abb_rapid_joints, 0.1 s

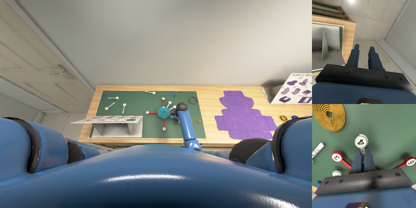R joints -7 -4 94 0 -91 -53, 409 -177 46, 0 0 -100, -86 51 0, 10. L joints 71 0 138 0 -111 -69, 200 572 312, 14 42 -90, -8 91 41, 28. Torso joints 822. Base. Head 0 62. Camera 95 0 909, 47 0 -88, 0 -100 0
T_ROB_R: MoveAbsJ [-6.7,-3.7,94.5,-0.1,-91.0,-52.7], vmax, fine, tool0;
T_ROB_R: g_MoveTo 9.8;
T_ROB_L: MoveAbsJ [71.5,-0.1,137.7,0.1,-111.5,-68.7], vmax, fine, tool0;
T_ROB_L: g_MoveTo 27.8;
Set_torso [822.3];
Set_base [0.0,0.0,0.0];
Set_head [0.0,61.8];

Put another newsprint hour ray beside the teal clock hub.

T_ROB_R: MoveAbsJ [-7.1,-3.4,94.2,-0.1,-91.0,-52.3], vmax, fine, tool0;
T_ROB_R: g_MoveTo 0.0;
Set_base [0.1,-0.2,0.0];
